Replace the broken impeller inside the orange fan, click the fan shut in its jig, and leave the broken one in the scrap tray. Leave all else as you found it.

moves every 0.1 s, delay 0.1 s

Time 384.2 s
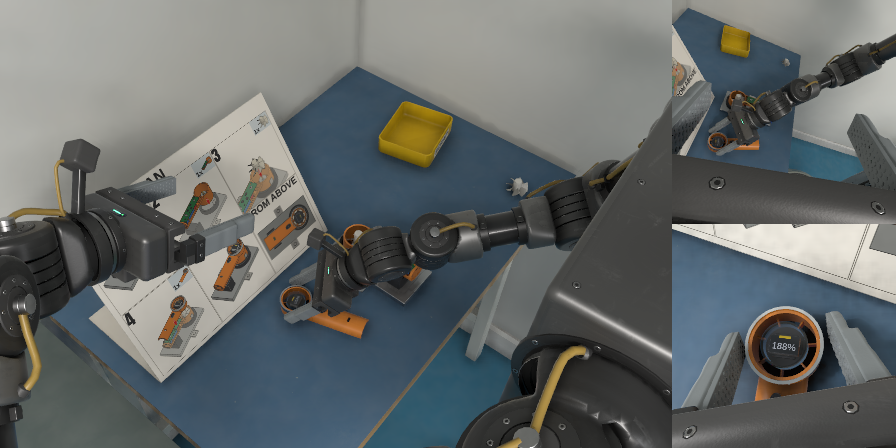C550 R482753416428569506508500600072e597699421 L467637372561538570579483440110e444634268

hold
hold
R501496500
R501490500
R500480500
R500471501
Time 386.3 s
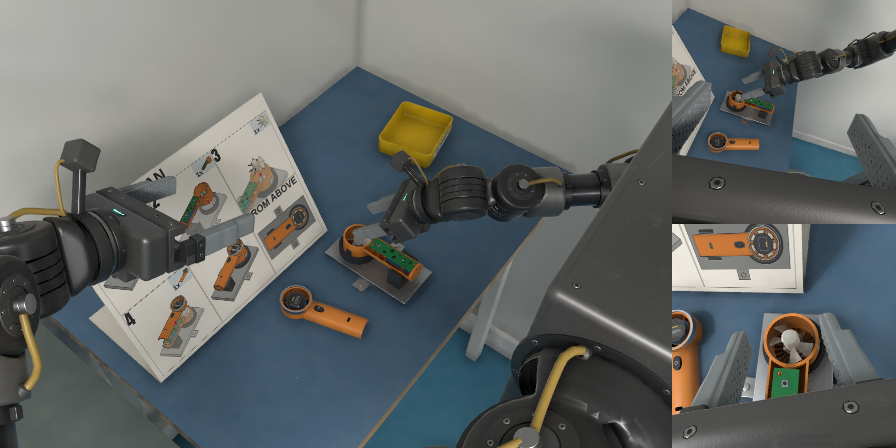C550 R514732444433568530541500591056e629695431 L467637372561538570579483441110e444635268

hold
R499502500500500500471
R497505501
R495511502
R493516503
R494519503
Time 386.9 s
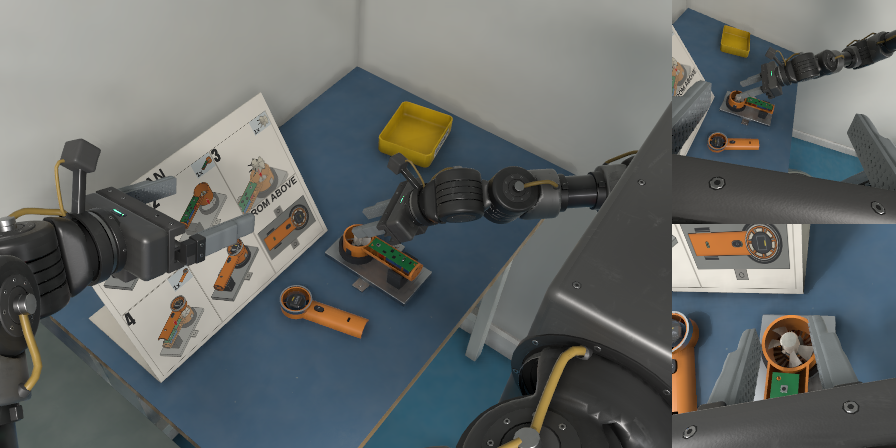C550 R513735445433568531541500591032e628695431 L467637372561538570579483441110e444635268

R495517502
R497513501e497503494
R499508500
R500504500
hold
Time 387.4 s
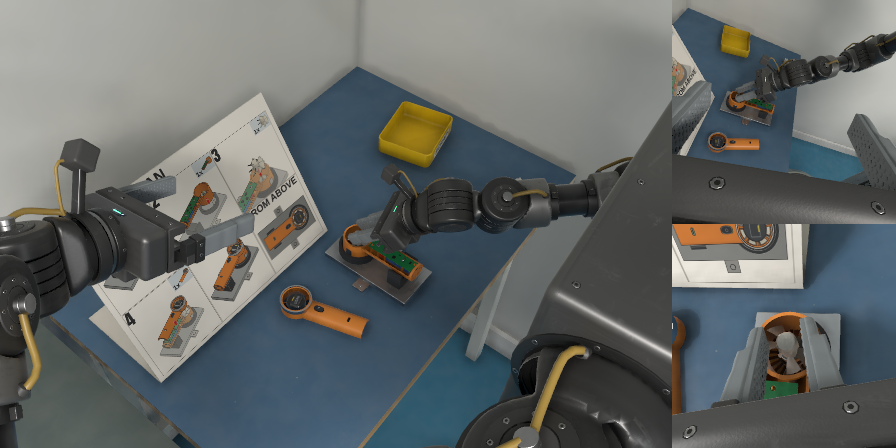C550 R511741446433568531542500591027e625696429 L467637372561538570579483440110e444635268

hold
R500500500500500500473
hold
hold
hold
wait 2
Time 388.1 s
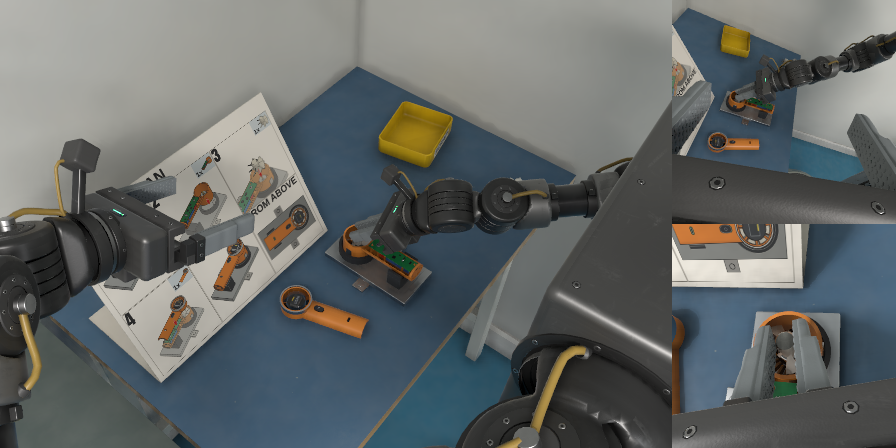C550 R511742446433568531542500591016e625696429 L467637372561538570579483441110e444635268

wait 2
R501497500
R501494500
R501486500
R501481500
R501479503
R502480507500502500500
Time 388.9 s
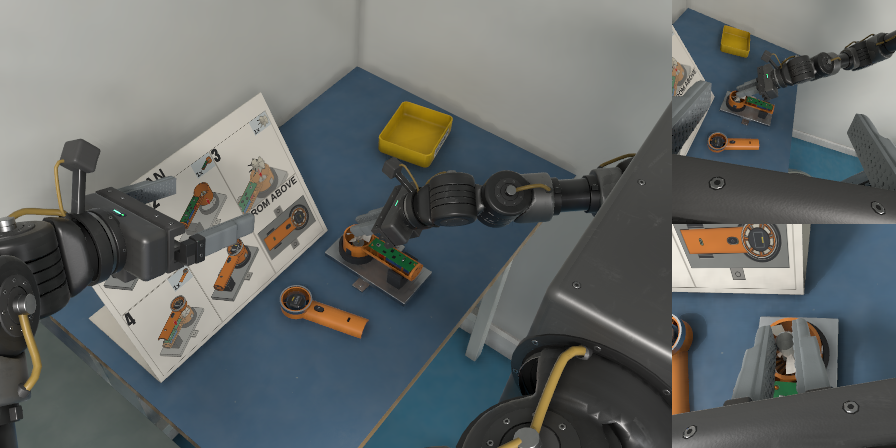C550 R511736446433568531541500591015e626696430 L468637372561538570579483440110e444635268

R507485518500505500500
R512491530500508500500e508496505
R519498545501512500500
R523502555501515501500
R526504562501517501500
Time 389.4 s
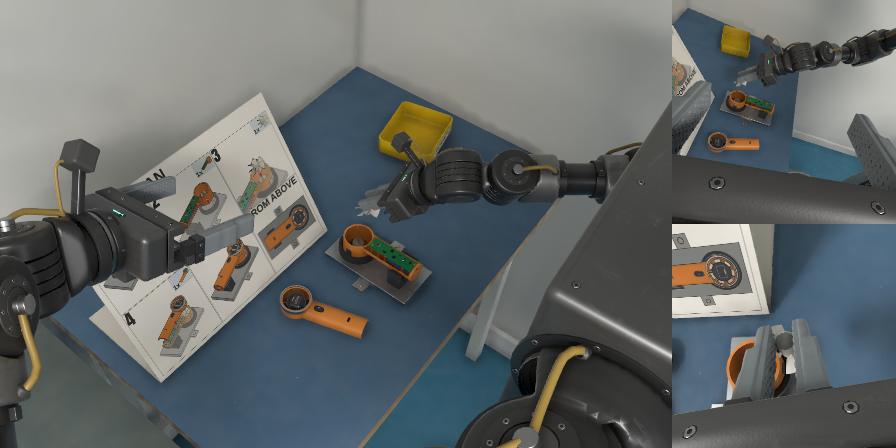C550 R517732458437567539552500585015e628694433 L467637372561538570579483440110e444635268

R526504563501517501500
R526504562501517500500e505494508
R527504563501518500500e503495507
R527504563501517501500e500496507
R527504563501517501500e497495509
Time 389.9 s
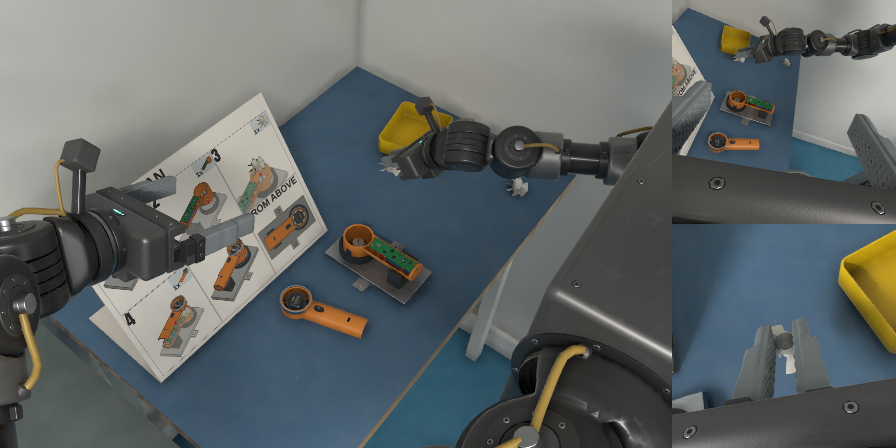C550 R529734488450566555574500568015e632690438 L467637372561538570579483441110e444635268

R528504563501517501500e494495510
R528504561501517500500e491495510
R525503556501516500500
R522503549500514500500
R516502536500511500500
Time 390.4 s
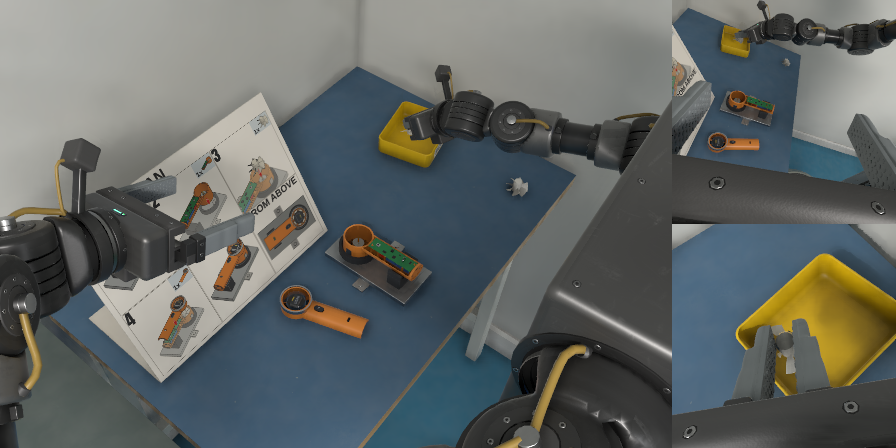C550 R542736516465565568589500546015e629688443 L467637372561538570579483441110e444634268

R511501523500507500500
R505500510
hold
hold
hold
R500504500
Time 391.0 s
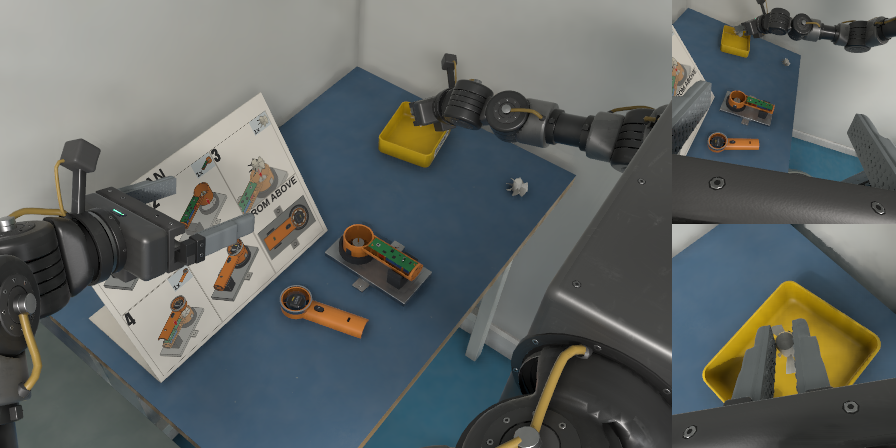C550 R546736525471565570592500538015e626687445 L467637372561538570579483441110e444634268

R500509500
R499517500
R499522500
R499525500
R500524500
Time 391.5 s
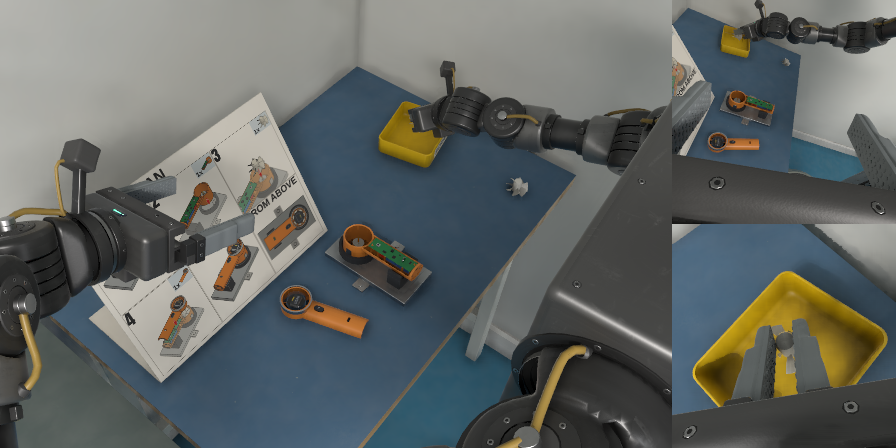C550 R545742525471565570592500538015e624687445 L467637372561538570579483441110e444634268

R500517499
R501510499500500500525
hold
hold
R500500500
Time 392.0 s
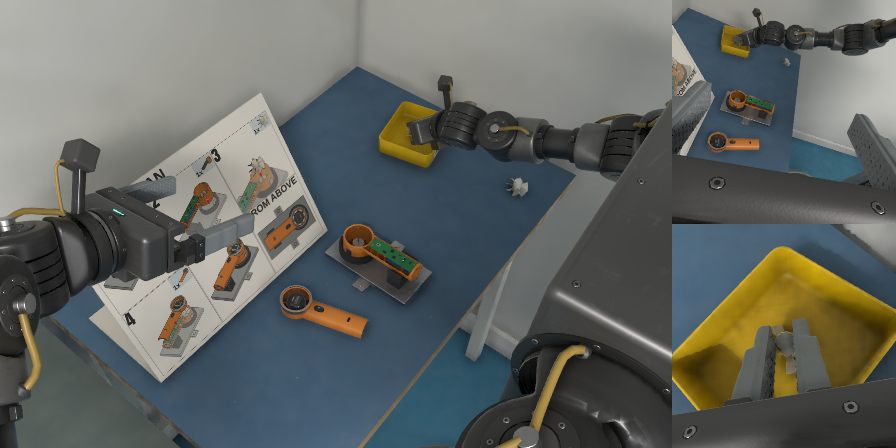C550 R545749525471565570592500538022e622688444 L467637372561538570579483441110e444634268

hold
hold
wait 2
R500495500e501502498
R500489500
R501480499
